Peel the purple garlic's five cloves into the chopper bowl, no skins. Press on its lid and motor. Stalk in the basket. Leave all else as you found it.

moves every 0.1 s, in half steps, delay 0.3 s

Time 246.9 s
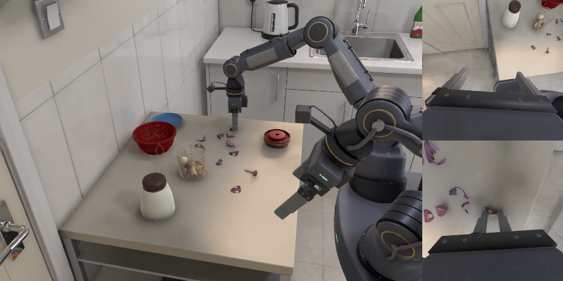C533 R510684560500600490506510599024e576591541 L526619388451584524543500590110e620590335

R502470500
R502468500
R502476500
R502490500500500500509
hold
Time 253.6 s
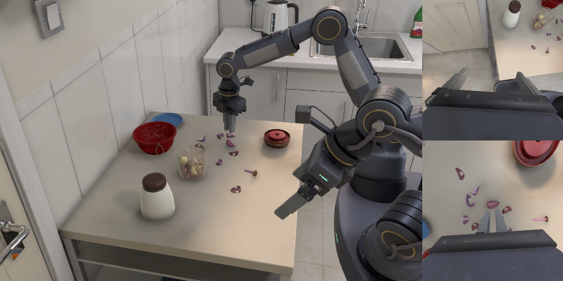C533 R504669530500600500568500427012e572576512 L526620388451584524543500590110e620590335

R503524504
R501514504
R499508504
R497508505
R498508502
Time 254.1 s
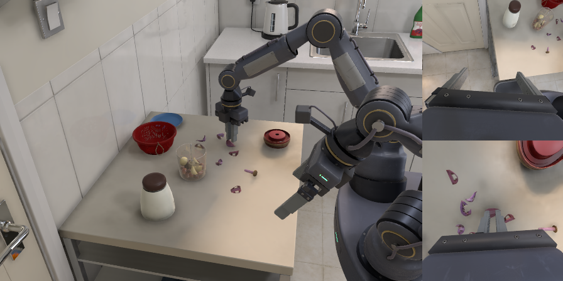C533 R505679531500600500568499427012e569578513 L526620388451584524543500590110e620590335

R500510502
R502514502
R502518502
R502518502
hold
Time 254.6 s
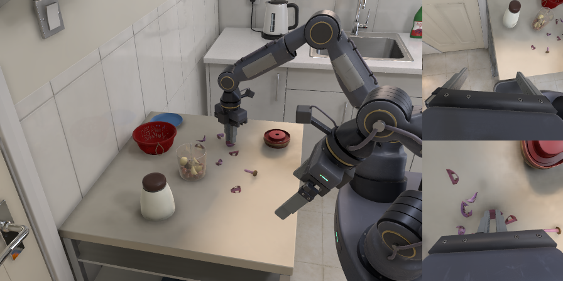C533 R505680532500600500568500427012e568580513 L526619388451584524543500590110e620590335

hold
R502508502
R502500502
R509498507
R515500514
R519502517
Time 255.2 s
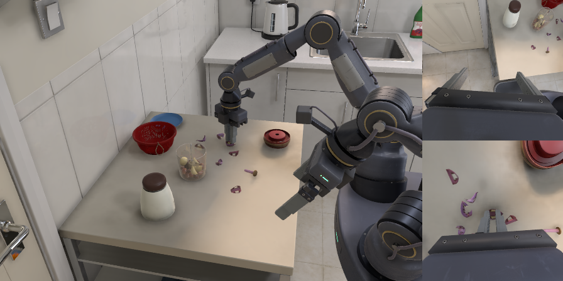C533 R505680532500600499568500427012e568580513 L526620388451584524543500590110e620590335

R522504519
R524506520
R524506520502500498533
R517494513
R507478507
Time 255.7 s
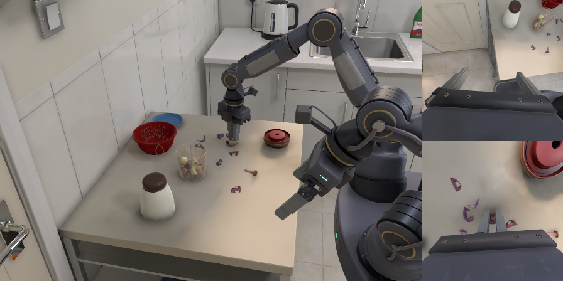C533 R508680535499600499568500427012e570578514 L526619388451584524543500590110e620590335

R488468488
R473470474
R478480477
R492492491
hold
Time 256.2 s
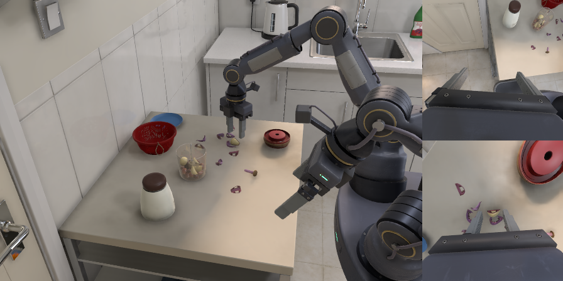C533 R508676535500600500568500427045e573577515 L526619388451584524543500590110e620590335

hold
R502498500
R502498500500498502497
R504502499501486504500
R506508499503474504500
R508510501505470505500
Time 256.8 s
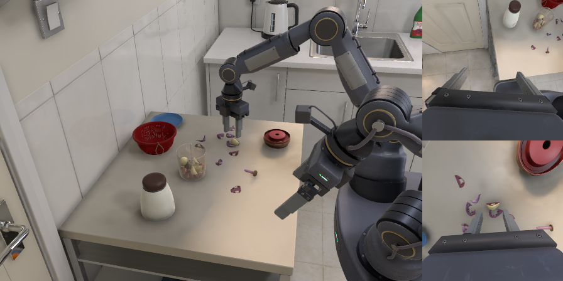C533 R506674533500600500568500427045e571577513 L526620388451584524543500590110e620590335

R508510499505470505496
R508510499503470506500
R506510499503470506503
R506512501503472506500
R506516499501476506500
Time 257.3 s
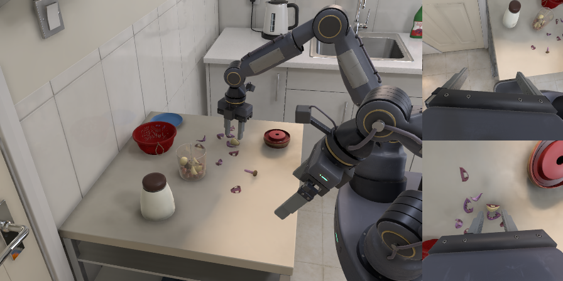C533 R507676533496600503584505446040e574576514 L526620388451584524543500590110e620590335

R504526499501486504500
R504530501
R502520502
R502506500
hold
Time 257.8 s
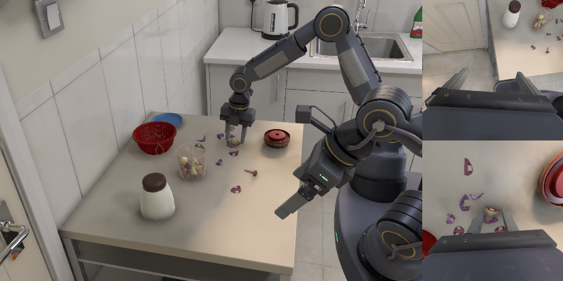C533 R508682533491600503593510464043e575576516 L526619388451584524543500590110e620590335

R502498500500500500497
hold
R502498500500500500496
hold
R502498500500500500497
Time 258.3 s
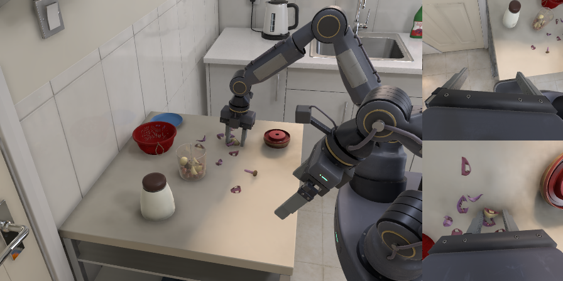C533 R508684533491600503593509464042e574577517 L526620388451584524543500590110e620590335

hold
R502500500500500500497
hold
hold
hold
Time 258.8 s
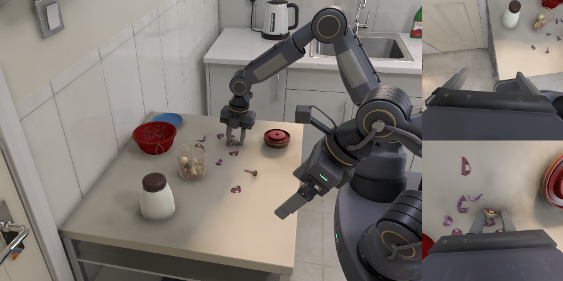C533 R508684533491600503593509464034e574577516 L526620388451584524543500590110e620590335

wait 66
R502498502500500500466
hold
hold
hold
hold
hold
hold
hold
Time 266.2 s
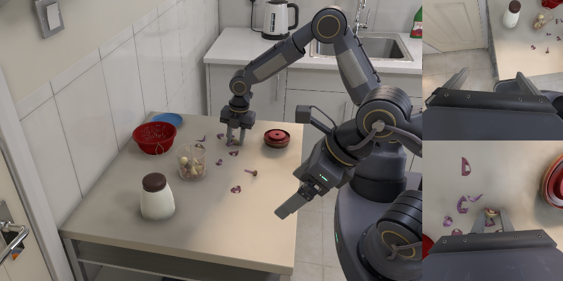C533 R508684533492600503593509464032e574577517 L526620388451584524543500590110e620590335

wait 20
R502500500500500500510
hold
hold
hold
hold
R502498500
hold
R502486500
R502470500
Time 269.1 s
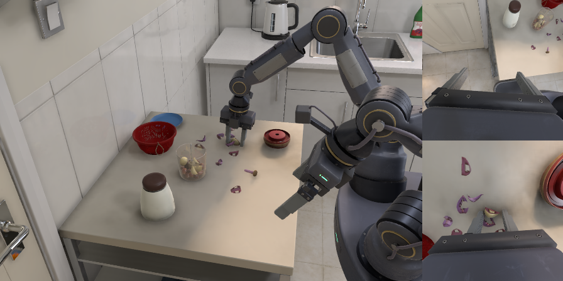C533 R508684533492600503593509464042e573577516 L526620388451584524543500590110e620590335

R502466502
R502476502500502500466
R500486500500510498500
R498496500497522496500
R496502501497528494500
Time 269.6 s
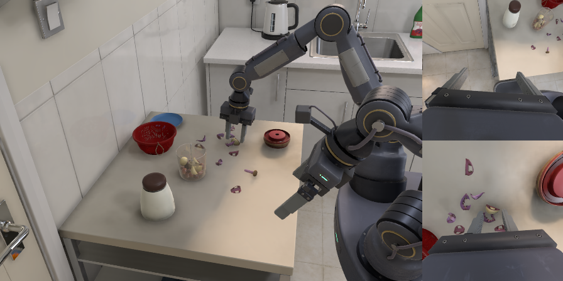C533 R508679533491600503593509464042e576576516 L526620388451584524543500590110e620590335

R496502501497530494500
R498502500497530494500
R498500502497530496500
R496502503495530497500
R496502501495528497500
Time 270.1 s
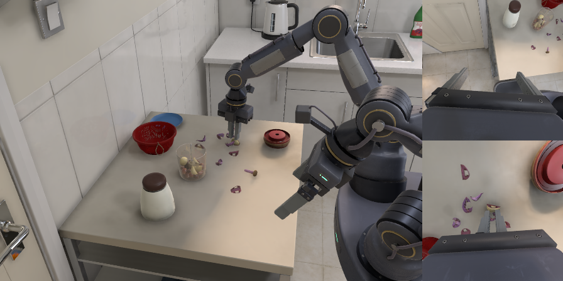C533 R507678533496600503584505446005e573576514 L526620388451584524543500590110e620590335

R500500500497518496500
R502498500
R502498502500502500500
hold
hold
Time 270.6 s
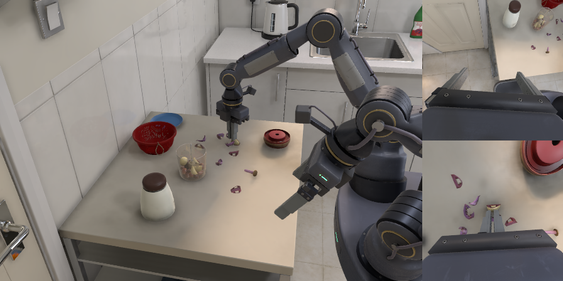C533 R506679533500600500568500427005e569578513 L526620388451584524543500590110e620590335

R502504500
R502510498
R502512498
R502514500
R502514502
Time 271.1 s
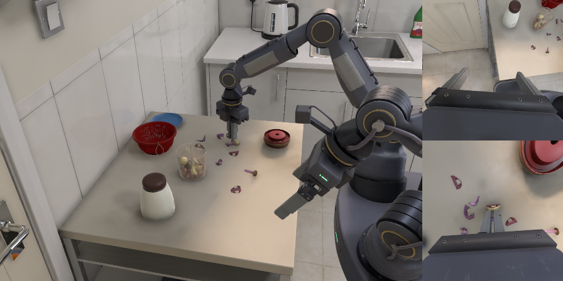C533 R506679534500600500568500426005e569579513 L526620388451584524543500590110e620590335

R502518500e495508509
R504522499
R504528499
hold
hold
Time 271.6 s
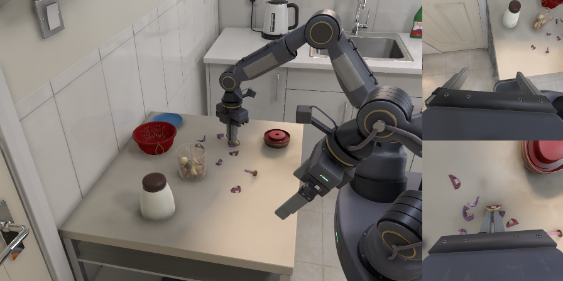C533 R506681534500600501568500426005e568579514 L526620388451584524543500590110e620590335

R508528497
R511526492
R511518492
R513508492
R509496494
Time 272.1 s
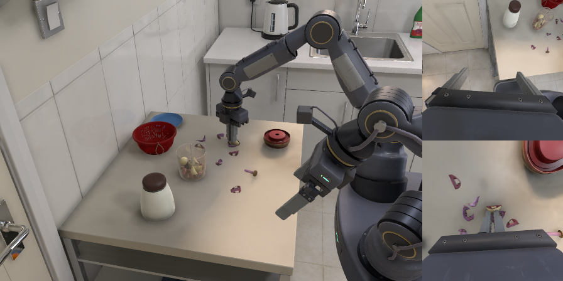C533 R506681534500600501568501426006e568580514 L526620388451584524543500590110e620590335

R508482499498500500540
R509468505498500500540
R513462506498500500540
R511472504500500500540
R507488503500500500540
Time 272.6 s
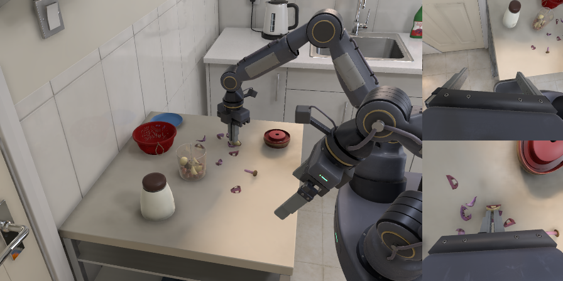C533 R507679532500600500568500426005e570578513 L526620388451584524543500590110e620590335

R502498502500500500529
hold
hold
hold
hold
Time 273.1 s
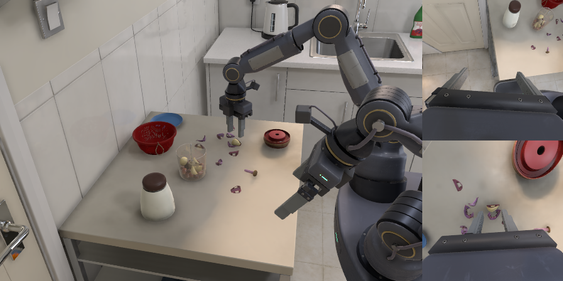C533 R509674533500600500568500427045e574576514 L526619388451584524543500590110e620590335

hold
R502504500502488502497
R504508497503474506500
R504510497503468506500
R504510497505470505500
R504512497505470505500
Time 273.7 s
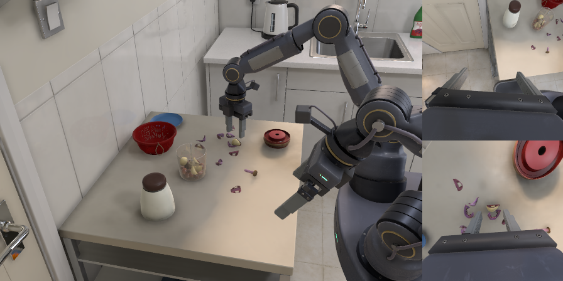C533 R509675533499600501572501431048e574576514 L526620388451584524543500590110e620590335

R504510497503470506500
R504512499503472506500
R502516498501476506500
R502524500501486504500
R502530500
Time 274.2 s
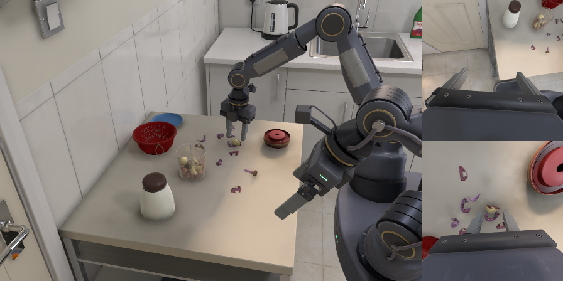C533 R509678533494600503588507452045e576575515 L526620388451584524543500590110e620590335

R504520499
hold
R502498500
R502498500500500500494
hold
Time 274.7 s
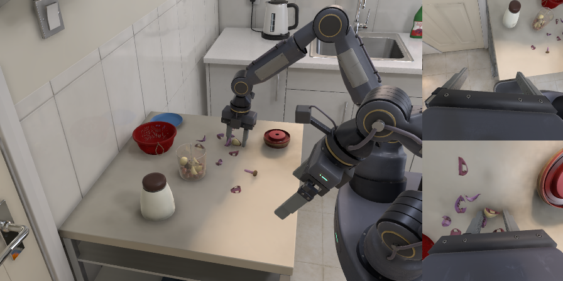C533 R509684532491600503592510463045e575577516 L526620388451584524543500590110e620590335

hold
hold
R502500500500500500494
hold
R502500500500500500494
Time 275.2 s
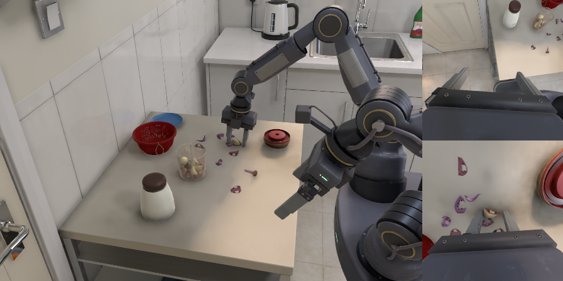C533 R510684532491600503592509463040e575577516 L526620388451584524543500590110e620590335

hold
R502498502500500500494
hold
R500498500500500500494
hold
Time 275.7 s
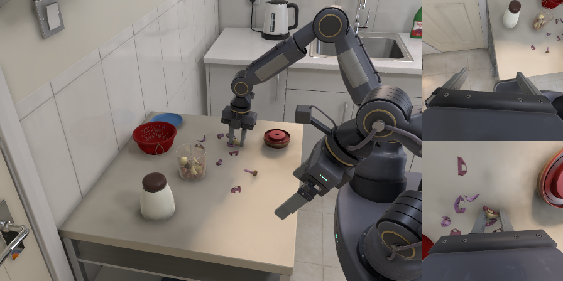C533 R510684532491600504592509463030e574577516 L526620388451584524543500590110e620590335

R502500500
hold
hold
hold
hold
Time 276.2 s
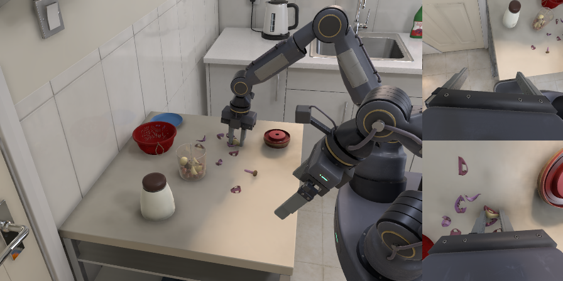C533 R509684532492600504592509463029e574577516 L526620388451584524543500590110e620590335

R502490500500500500509
R502480500
R502470500
R502468500
R502478500
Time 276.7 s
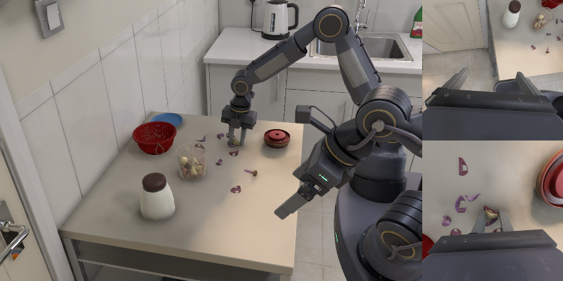C533 R509682532492600504592509463029e575576516 L526620388451584524543500590110e620590335

R502490500
hold
hold
hold
R500498502500500500509
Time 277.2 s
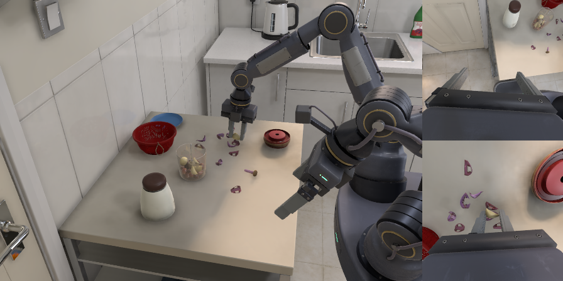C533 R510677532492600504592509463030e578575516 L526620388451584524543500590110e620590335

hold
R502500500
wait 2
R484464478497504496500
R464428458497510492500
R457418449496512490500
